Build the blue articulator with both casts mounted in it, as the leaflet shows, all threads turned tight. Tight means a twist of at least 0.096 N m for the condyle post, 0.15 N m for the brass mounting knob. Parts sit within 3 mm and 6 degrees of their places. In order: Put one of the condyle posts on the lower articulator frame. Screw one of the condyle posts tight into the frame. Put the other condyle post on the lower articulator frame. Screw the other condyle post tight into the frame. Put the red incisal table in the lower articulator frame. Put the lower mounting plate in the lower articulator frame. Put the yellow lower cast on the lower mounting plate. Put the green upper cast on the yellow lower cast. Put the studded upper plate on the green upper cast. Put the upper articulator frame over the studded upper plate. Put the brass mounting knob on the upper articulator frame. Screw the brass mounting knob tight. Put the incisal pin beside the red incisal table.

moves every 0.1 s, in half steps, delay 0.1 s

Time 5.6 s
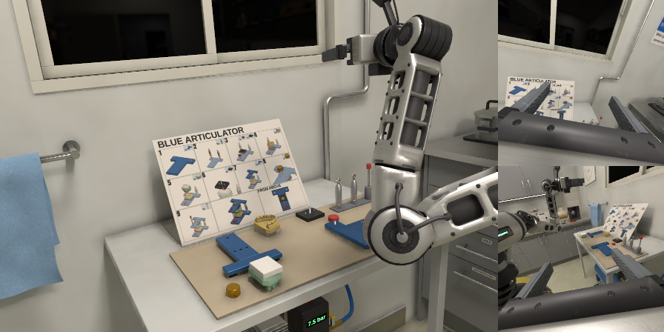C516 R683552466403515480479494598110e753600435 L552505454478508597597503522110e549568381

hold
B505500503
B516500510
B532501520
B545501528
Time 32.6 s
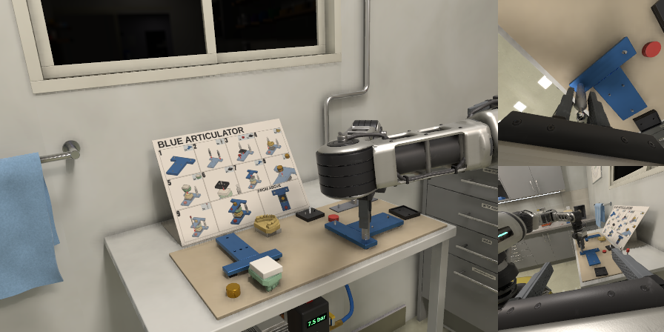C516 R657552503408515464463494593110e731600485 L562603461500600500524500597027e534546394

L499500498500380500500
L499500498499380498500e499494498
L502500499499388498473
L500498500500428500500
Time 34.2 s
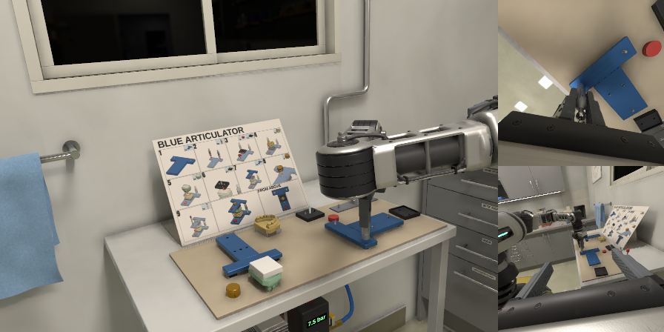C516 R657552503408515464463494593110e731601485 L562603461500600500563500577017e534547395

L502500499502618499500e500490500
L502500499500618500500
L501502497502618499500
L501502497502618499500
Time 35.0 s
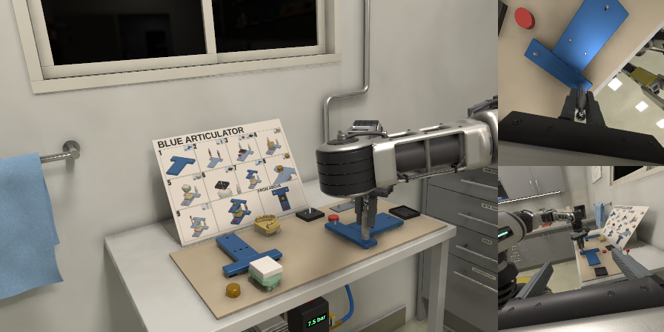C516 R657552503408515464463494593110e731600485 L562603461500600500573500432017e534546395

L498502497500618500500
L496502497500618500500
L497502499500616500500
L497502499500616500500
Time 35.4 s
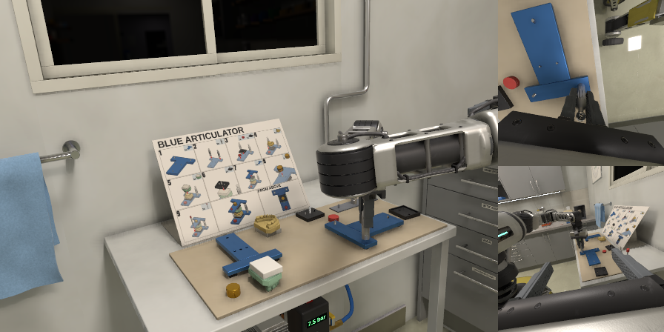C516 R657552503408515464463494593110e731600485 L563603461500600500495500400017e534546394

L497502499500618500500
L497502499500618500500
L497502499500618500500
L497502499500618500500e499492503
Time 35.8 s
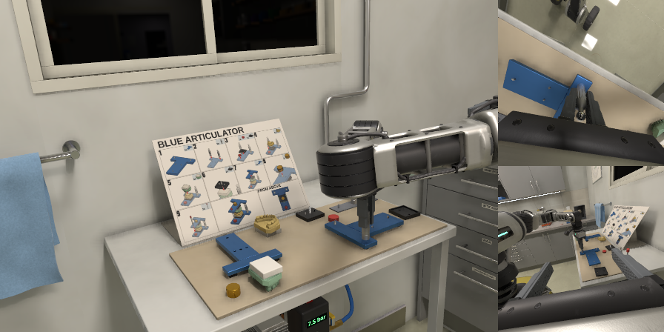C516 R657552503408515464463494593110e731600485 L562603461500600500415500448017e534546394

L498502501500612500500
L498502501500584500500
L498502501500552500510
L498502501500526500500
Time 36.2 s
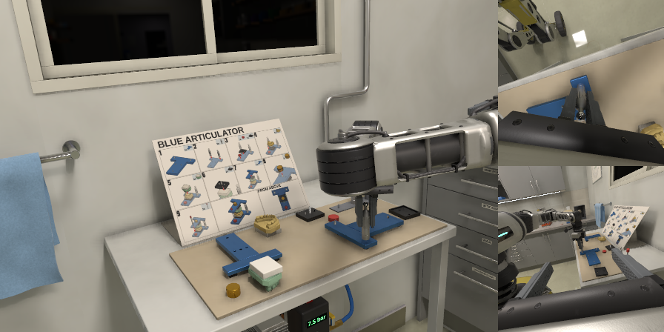C516 R657552503408515464463494593110e731601485 L562603461500600500401500512017e534545394

hold
hold
hold
hold
L500500500500450500500
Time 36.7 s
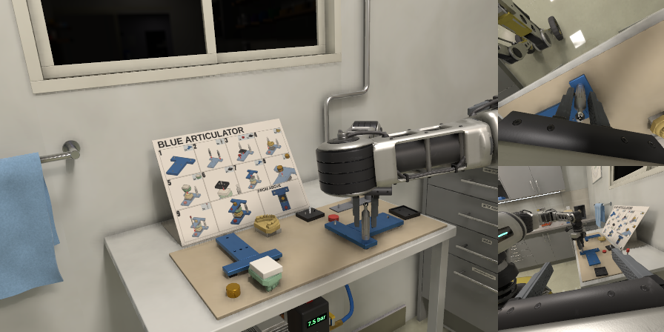C516 R657552503408515464463494593110e731600485 L562603461500600500403500523027e534545394

L500500500500400500500
L500500500500382500500
L502498499500380500500
L502500499500380500500
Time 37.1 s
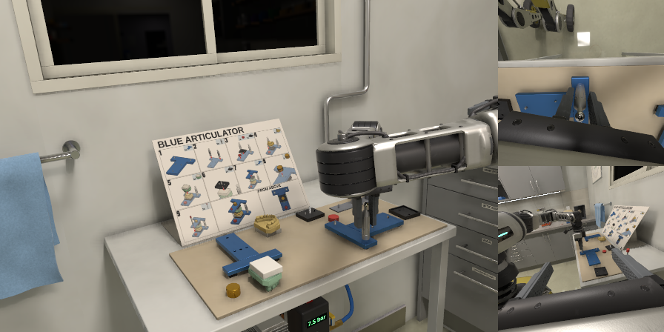C516 R657552503408515464463494593110e731600485 L562603461500600500406500466027e534545394

L500500500500380500500
L501500502500380500500
L501500502500378500500
L500500500500378500500
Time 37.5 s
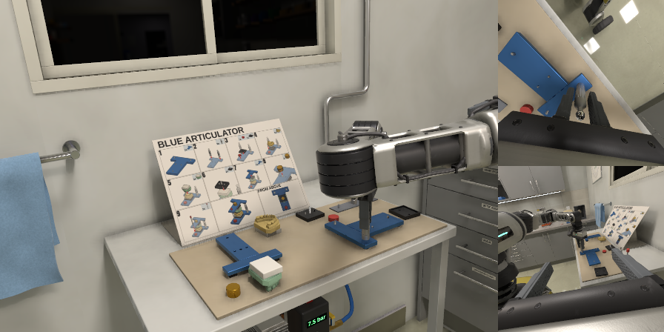C516 R657552503408515464463494593110e731601485 L562603461500600500477500403027e534546394

L500500500500380500500
L500500500500380500500
L500500500500380500500e499496498
L500500500500380500500
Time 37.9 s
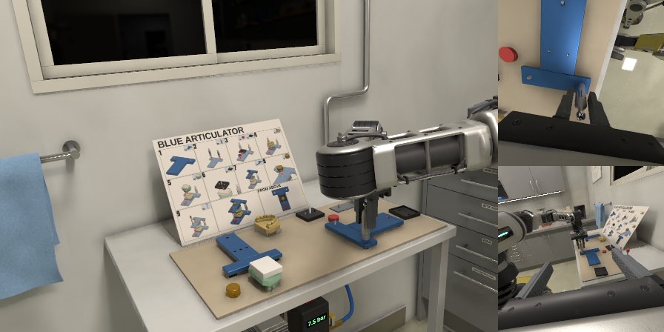C516 R657552503408515464463494593110e731600485 L562603461500600500562500421027e534546394

L500500500500378500500
L500500500500378500500
L498500501500380500500
L498500501500380500500
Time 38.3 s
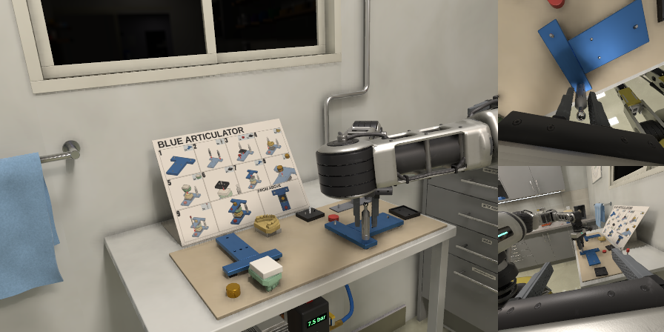C516 R657552503408515464463494593110e731600485 L562603461500600500599500488027e534546394

L500500500500380500500
L500500500500380500500
L500500500500380500500e499492503
L500500500500378500500
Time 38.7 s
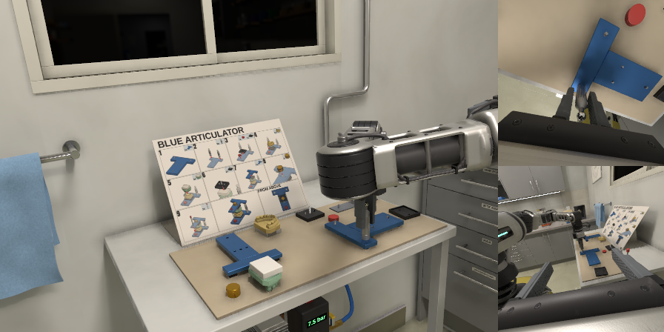C516 R657552503408515464463494593110e731600485 L562603461500600500572499569027e534546394

L500500500500378500500
L500502500500380500500
L500500500500380500500
L500498500499380498500
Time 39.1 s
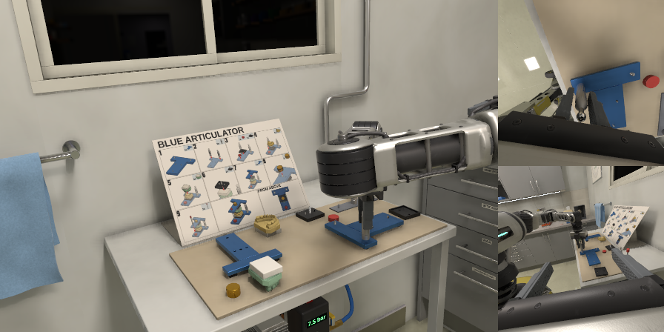C516 R657552503408515464463494593110e731600485 L562603461500600501480499598027e534546394

L499500498499388498473
L499500498500428500500
L500500500
hold
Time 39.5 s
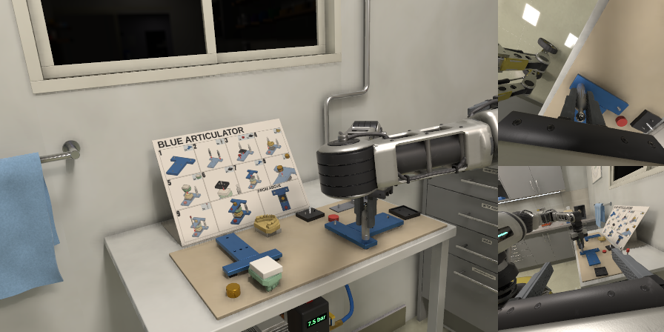C516 R657552503408515464463494593110e731600485 L562603461500600501425500566017e534546394

L500500500500508500500
L500500500500548500500
L500500500500592500500
L500500500500614500500
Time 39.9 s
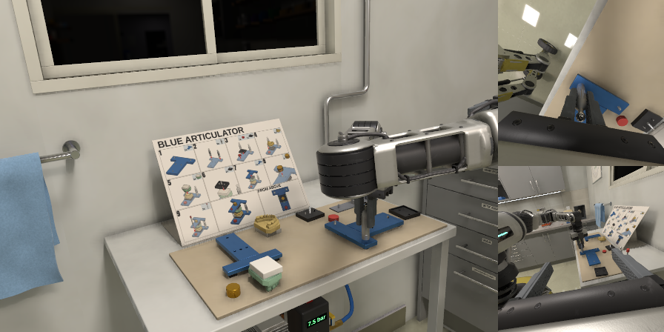C516 R657552503408515464463494593110e731600485 L562603461501600501442500582017e534546394

L501500502500618500500
L500500500500618500500
L500500500500618500500
L500500500501618502500
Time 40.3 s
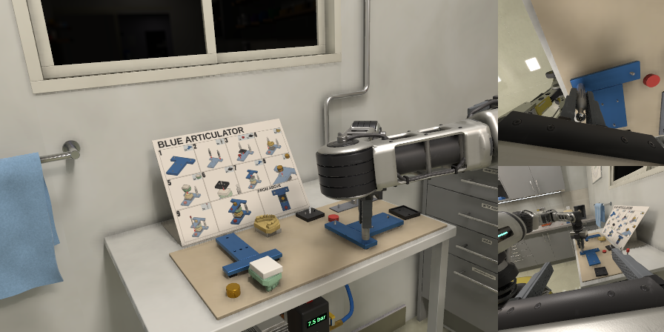C516 R657552503408515464463494593110e731600485 L562603461501600500525500597017e534546394

L500500500501618502500
L502500499500616500500e498492501
L502500499500616500500
L502500499502618499500
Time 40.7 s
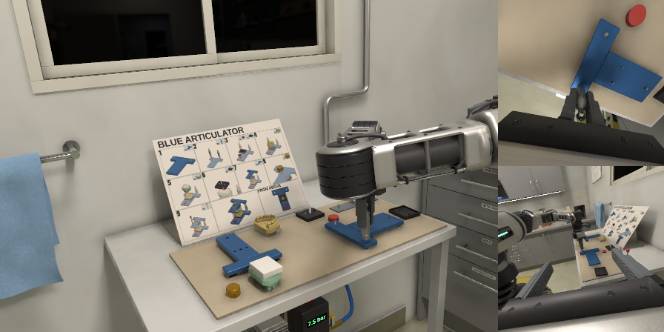C516 R657552503408515464463494593110e731600485 L562603461500600500585500553017e534546395

L501500497502618499500
L501500497502618499500
L499500498502618499500
L499500498502618499500
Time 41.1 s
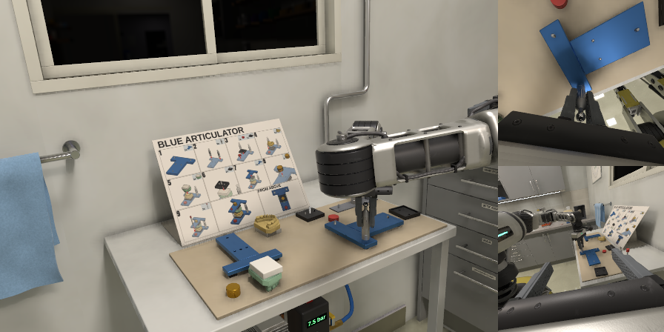C516 R657552504408515464463494593110e731600485 L562603461500600500595500470017e534546395

L499500498502618499500
L499500498502618499500
L499500498500618500500
L499500498500618500500
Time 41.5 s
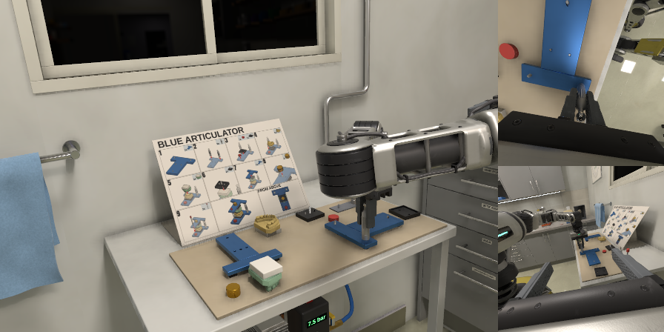C516 R657552503408515464463494593110e731600485 L562603461500600500538500407017e534546395

L497500499500618500500
L497500499500616500500
L497500499500616500500
L497502499500618500500
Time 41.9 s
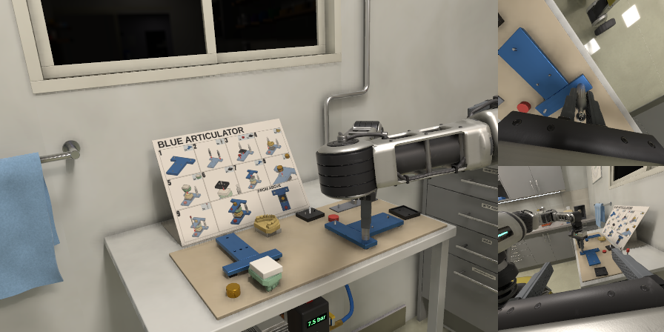C516 R657552503408515464463494593110e731600485 L562603461500600500454500411017e534546394

L497502499500618500500e499494498
L498502501500618500500
L498502501500612500500
L498502501500586500500
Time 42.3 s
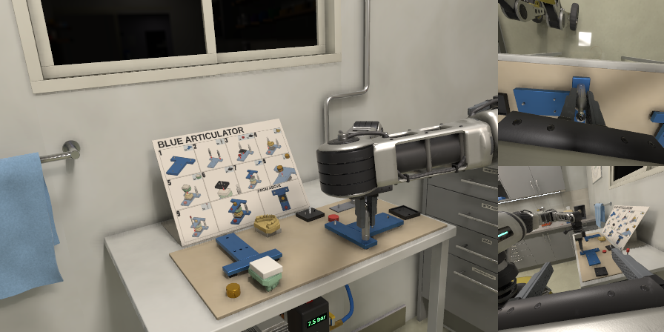C516 R657552503408515464463494593110e731600485 L562603461500600500401500489017e534546394

L498500501500554500510
L498500501500524500500
hold
hold
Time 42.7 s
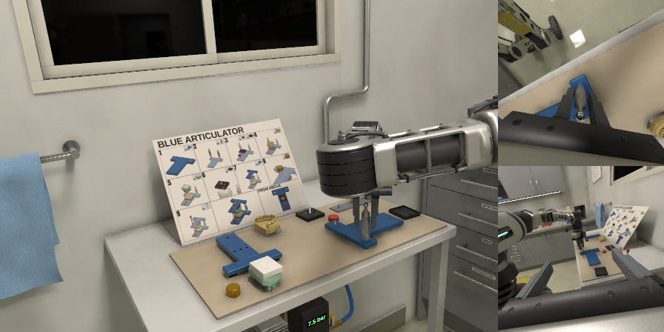C516 R657552503408515464463494593110e731600485 L562603461500600500403500523027e534546394

L500500500500500500500
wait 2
L502500499500450500500
L502500499500402500500
L500500500500382500500
L500500500499380498500
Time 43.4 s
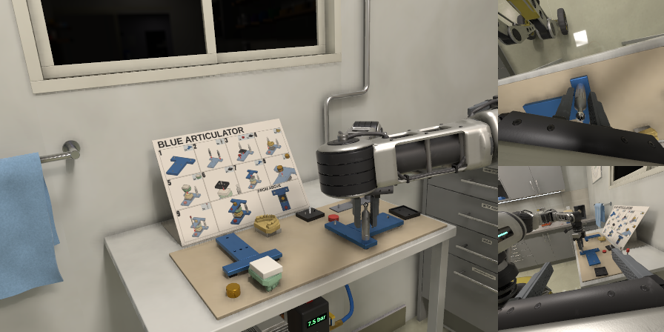C516 R657552503408515464463494593110e731600485 L562603461500600500403500477027e534546394

L500500500499380498500
L500500500500380500500e499494503
L501500502500378500500
L501500502500378500500
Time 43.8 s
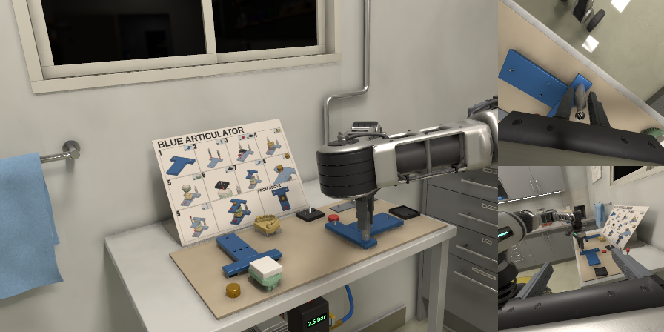C516 R657552503408515464463494593110e731601485 L562604461500600500456500410027e534545394

L500502500500380500500
L500500500500380500500
L500500500500380500500
L500500500500380500500
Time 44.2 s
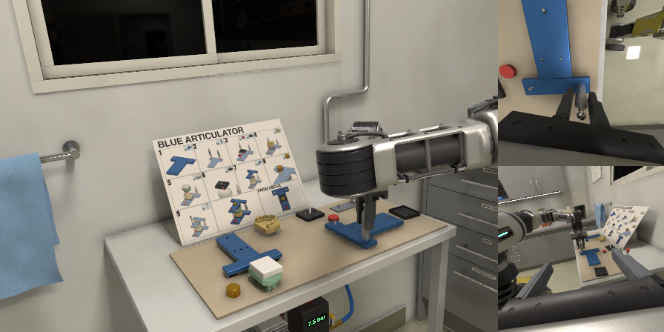C516 R657552503408515464463494593110e731600485 L562604461500600500543500410027e534546394

L500500500500380500500
L500500500500378500500
L500500500500378500500
L500500500500380500500
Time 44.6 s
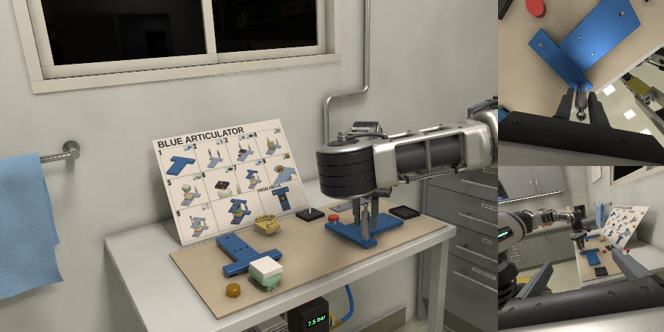C516 R657552503408515464463494593110e731600485 L562604461500600500594500466027e534546394

L500500500500380500500
L500500500500380500500e499494503
L500500500500380500500
L498500501500380500500
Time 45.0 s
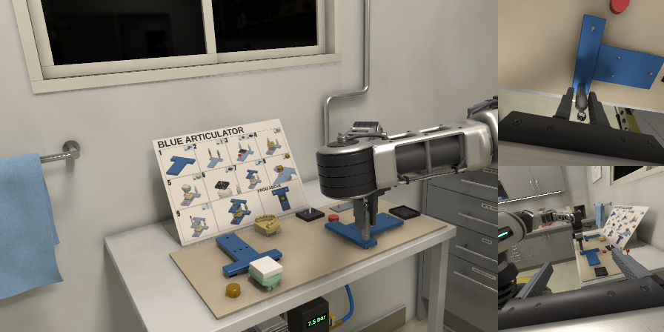C516 R657552503408515464463494593110e731600485 L562604461500600500586500552027e534546394

L500500500499378498500
L500500500500378500500
L500500500500380500500
L500500500500380500500
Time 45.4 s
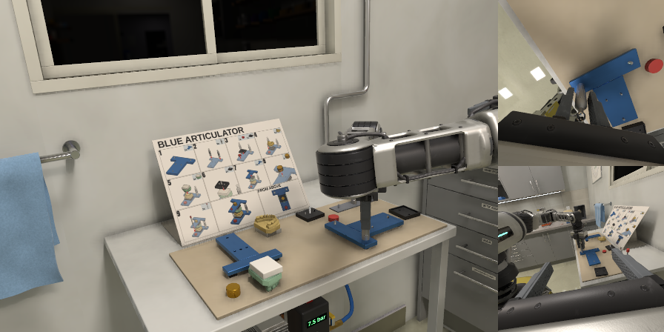C516 R657552503408515464463494593110e731600485 L562604461500600500502500600027e534546394

L500500500500380500500
L500500500500388500473
L500500500499428498500
hold
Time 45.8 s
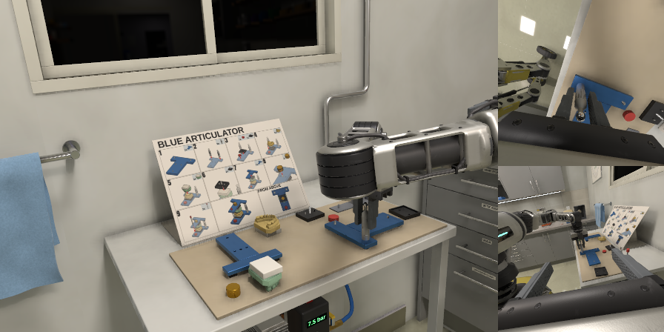C516 R657552503408515464463494593110e731600485 L562604461500600500428500569017e534546394

L500500500500496500500
L500500500500508500500
L500500500500548500500
L500500500500592500500
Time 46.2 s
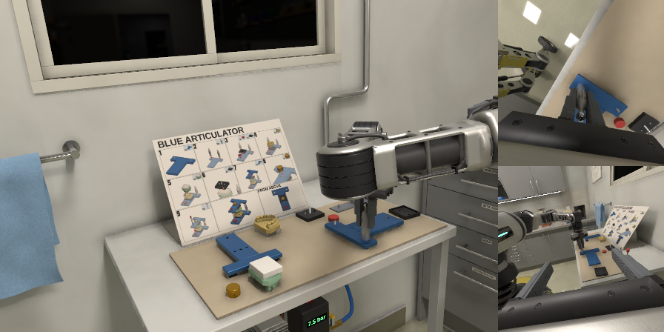C516 R657552503408515464463494593110e731600485 L562604461500600500429500570017e534546394

L498500501500614500500
L500500500500618500500
L500500500500618500500e498492501
L500500500500618500500
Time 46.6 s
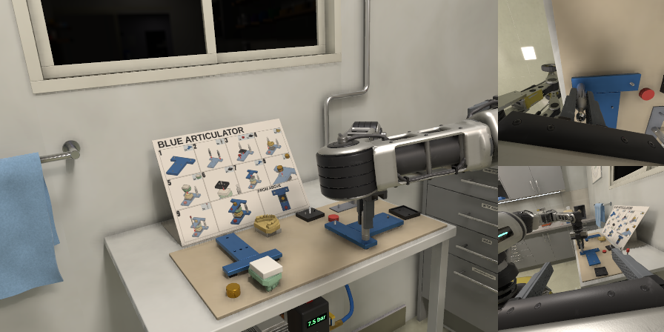C516 R657552503408515464463494593110e731600485 L562604461500600500493500600017e534547394

L500500500500618500500
L500500500500618500500
L500500500500618500500
L500500500500618500500
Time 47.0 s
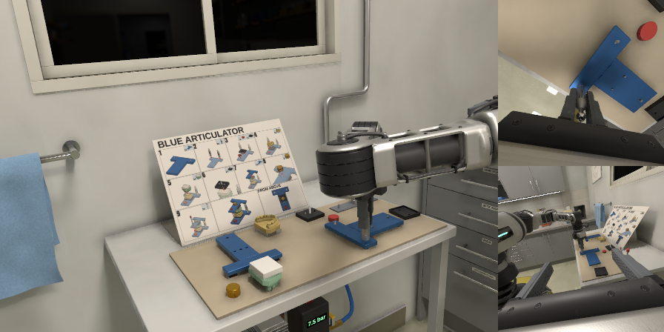C516 R657552503408515464463494593110e731601485 L562604461500600500579500562017e534546395

L500500500500616500500
L500500500500616500500
L500500500500618500500
L499500498502618499500
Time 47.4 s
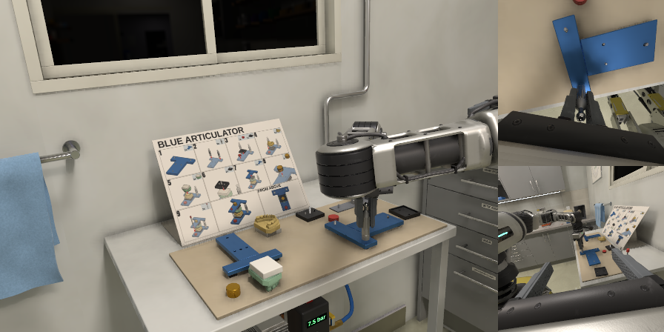C516 R657552503408515464463494593110e731601485 L562604461500600500598500480017e534546395

L499500498502618499500
L499500498500618500500
L499500498500618500500
L499500498500618500500
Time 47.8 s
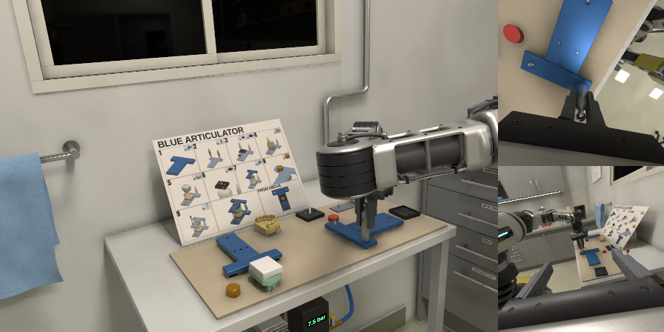C516 R657552503408515464463494593110e731601485 L562604461500600500548500412017e534546395

L499500498500618500500e499492498
L499500498500618500500
L499500498500618500500
L497500499500618500500
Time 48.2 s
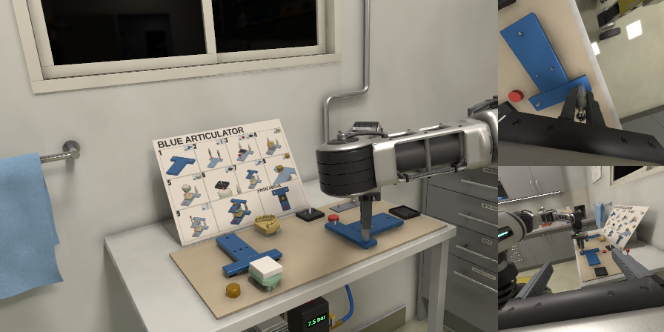C516 R657552503408515464463494593110e731600485 L562604461500600500473500404017e534545394

L497500499500618500500
L497500499500616500500
L497500499500616500500
L498500501500612500500
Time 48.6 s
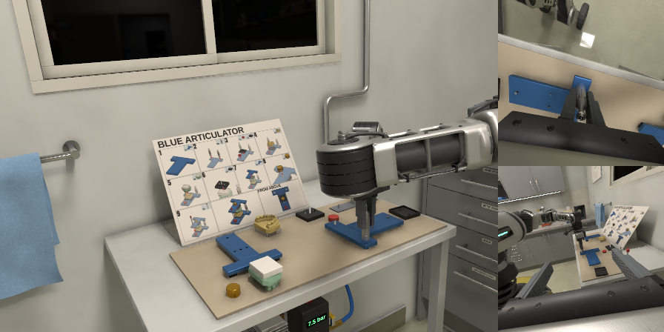C516 R657552503408515464463494593110e731600485 L562604461500600500405500468017e534546394

L498500501500586500500
L498500501500554500510
L498500501500526500500
hold
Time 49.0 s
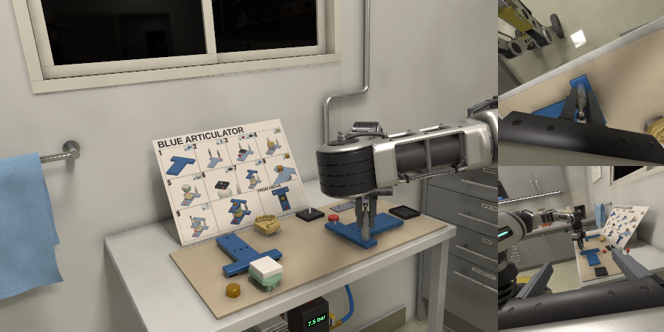C516 R657552503408515464463494593110e731600485 L562604461500600500403500522017e534546394

hold
hold
hold
L500500500
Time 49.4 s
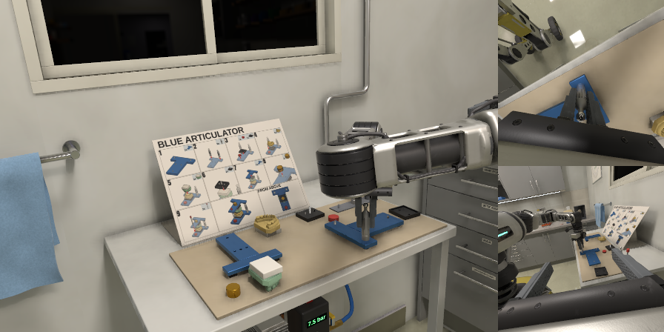C516 R657552503408515464463494593110e731600485 L562604461500600500403500524027e534546394

hold
hold
hold
L500500500500450500500
L502500499500400500500
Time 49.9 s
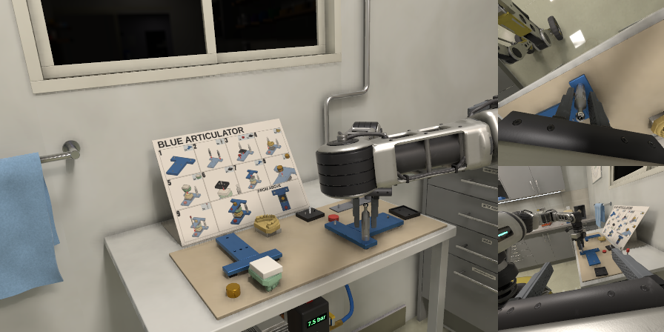C516 R657552503408515464463494593110e731600485 L562604461500600500402500520027e534546394

L502500499500380500500
L500500500500380500500
L500500500500380500500e498492501
L500500500500380500500
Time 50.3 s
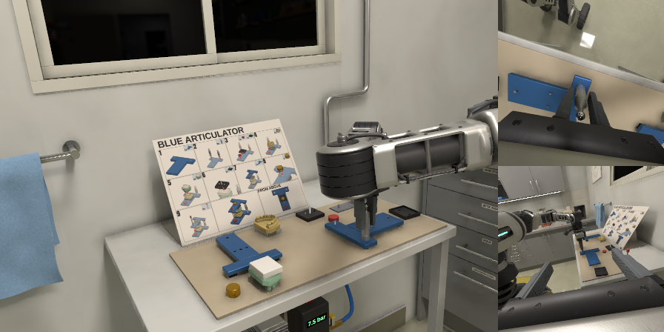C516 R657552503408515464463494593110e731600485 L562604461500600500422500438027e534546394

L500500500500380500500
L502502499499380498500
L500500500500378500500
L501500502500378500500
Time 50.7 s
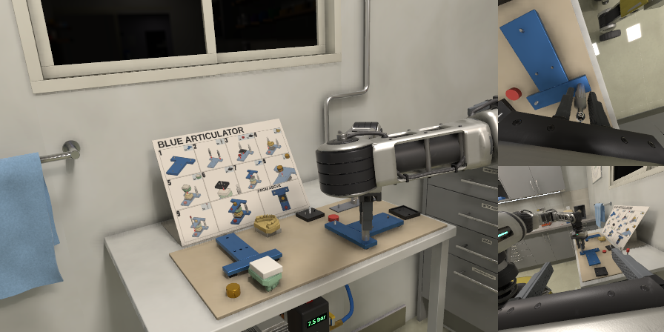C516 R657552503408515464463494593110e731600485 L562604461501600500499500400027e534545394

L501500502500380500500
L500500500500380500500
L498500501500380500500
L500500500500380500500
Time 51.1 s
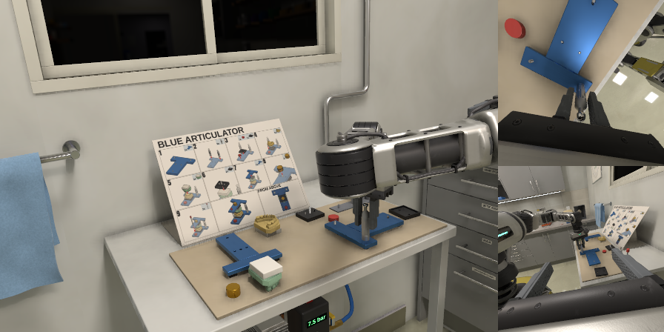C516 R657552503408515464463494593110e731600485 L562604461501600500584500446027e534546394

L500500500500380500500
L500500500500380500500
L498500501500378500500
L500500500500378500500
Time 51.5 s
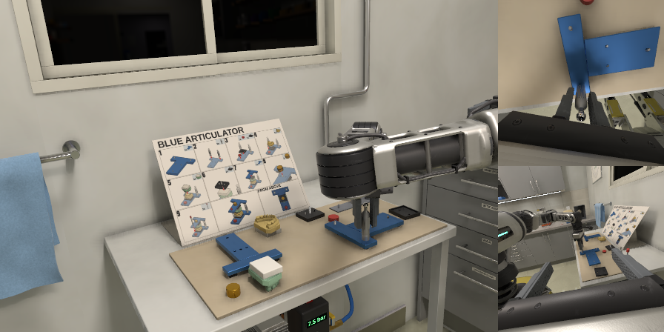C516 R657552503408515464463494593110e731600485 L562604461501600500595499532027e534546394

L500500500498380501500e497492504
L500500500498380501500
L498498501500380500500
L499500498500380500500
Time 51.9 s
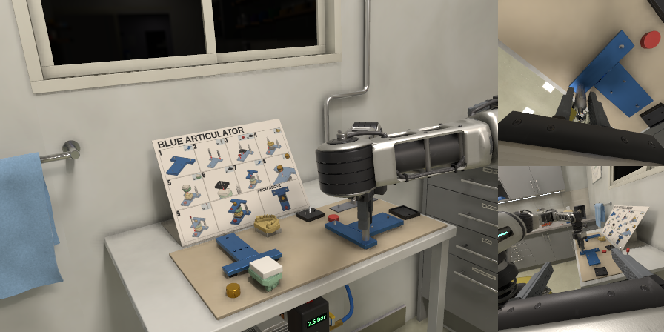C516 R657552503408515464463494593110e731600485 L562604461500600500535500594027e534546395

L499500498500380500500
L500500500500380500500
L500500500500378500500
L500500500500386500473
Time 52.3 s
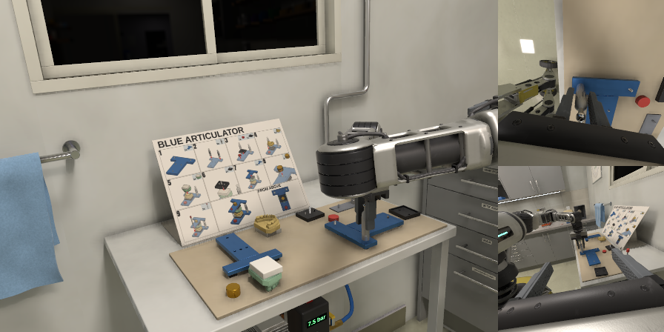C516 R657552503408515464463494593110e731600485 L562604461500600500449500586027e534546394

L500500500500430500500
L500500500500474500500
hold
L500500500500508500500
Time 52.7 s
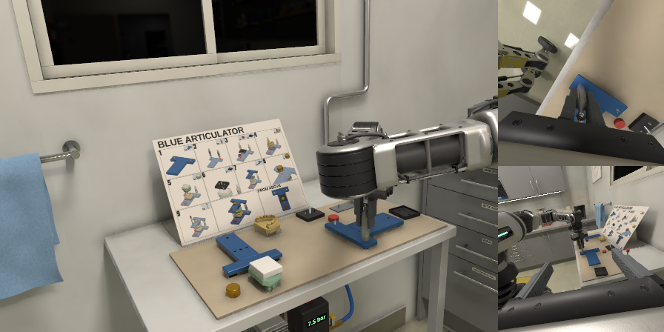C516 R657552503408515464463494593110e731600485 L562604461500600500424500566017e534546394

L500500500500548500500
L501502502500590500500
L501502502500612500500
L501502502500616500500
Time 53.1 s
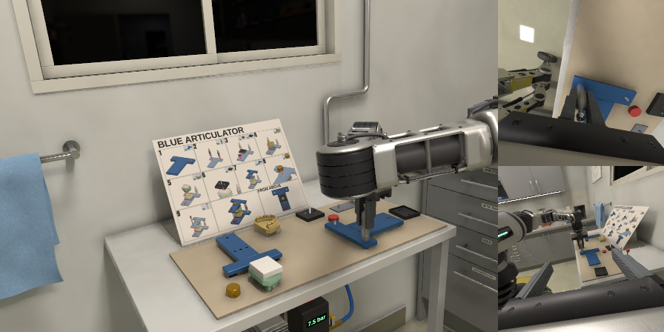C516 R657552503408515464463494593110e731600485 L562604461500600500470500595017e534546394

L500502500500614500500
L500502500500614500500
L502502499500616500500
L502502499500616500500
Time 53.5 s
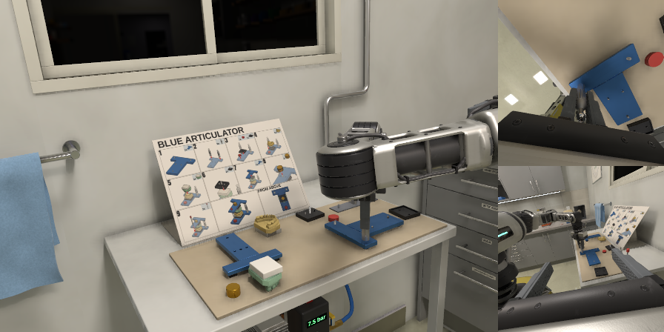C516 R657552503408515464463494593110e731600485 L562604461500600500552500585017e534546394

L502502499500616500500
L502502499500616500500e498492501
L502502499500616500500
L501502497500614500500
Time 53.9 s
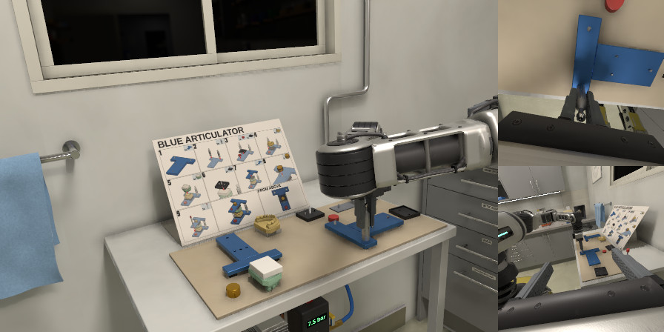C516 R657552503408515464463494593110e731600485 L562604461500600500599500516017e534546395

L501502497500614500500
L501502497500616500500
L499502498500616500500
L499502498500616500500
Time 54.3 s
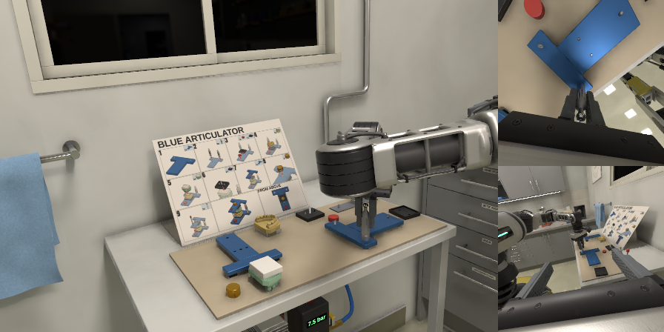C516 R657552503408515464463494593110e731600485 L562604461500600500577500436017e534546395

L499502498500614500500
L499502498500614500500
L499502498500616500500
L497502499500616500500
